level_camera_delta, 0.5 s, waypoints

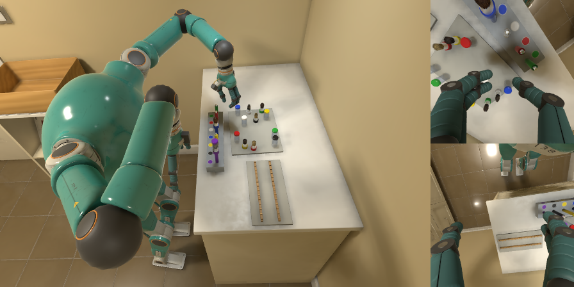R -147 592 450, 0 100 0, 10 0 100, 126, tips 0 -75 146, 12 74 147, -12 74 147. L 3 718 874, 3 100 -2, -70 4 71, 32, tips 0 25 146, 12 -24 146, -12 -24 147. Base. Camera 1670, -6 75 66, 100 7 0

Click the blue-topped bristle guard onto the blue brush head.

R500500500500500500500 L542560570501495503499t500500500i500500500m500500500 B500500500
